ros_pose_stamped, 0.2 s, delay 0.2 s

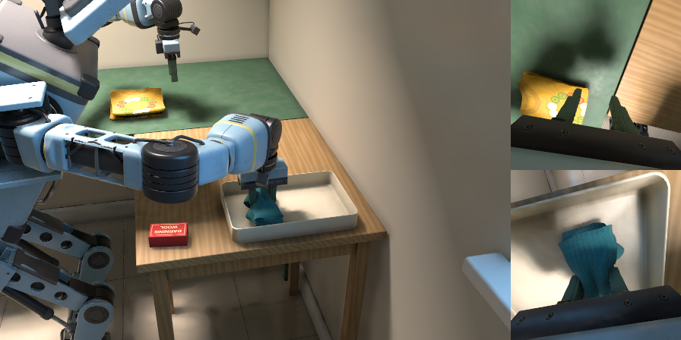R 562 -257 22, 0 -1 -100, -100 3 0, 34. L 426 339 157, 1 2 -100, -1 -100 -2, 50. Base. Camera 294 -1253 756, 21 83 -52, 97 -25 0
right_pose: {position: {x: 0.5623, y: -0.2572, z: 0.0224}, orientation: {x: 0.697, y: -0.717, z: 0.004, w: 0.001}}
right_gripper: {position: 0.0343}
left_pose: {position: {x: 0.4261, y: 0.3387, z: 0.1571}, orientation: {x: -1.000, y: 0.003, z: -0.005, w: 0.010}}
left_gripper: {position: 0.0497}
base: {forward: 0.0000, left: 0.0000, turn_left: 0.000}

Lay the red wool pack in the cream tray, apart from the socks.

right_pose: {position: {x: 0.5562, y: -0.2583, z: 0.0901}, orientation: {x: 0.703, y: -0.711, z: 0.004, w: 0.001}}
right_gripper: {position: 0.1000}
left_pose: {position: {x: 0.4261, y: 0.3387, z: 0.1573}, orientation: {x: -1.000, y: 0.003, z: -0.006, w: 0.010}}
base: {forward: -0.0001, left: -0.0001, turn_left: 0.000}
